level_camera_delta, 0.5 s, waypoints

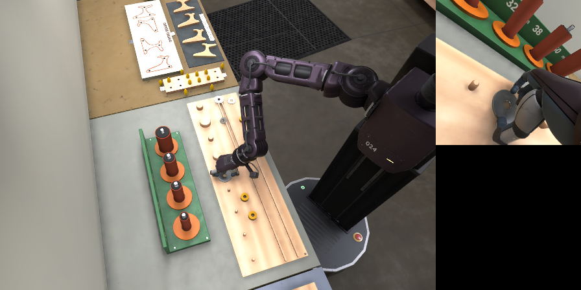R 33 1027 498, 0 100 0, -100 0 -4, 29, tips 13 10 92, 13 68 92, 5 37 57, -8 34 51, -18 34 46. Base. Camera 1028, 1 85 52, 100 -1 0

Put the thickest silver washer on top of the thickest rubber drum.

R493475503500500500485t500511498i502488496m500501497r500501498l500501498 B500500500
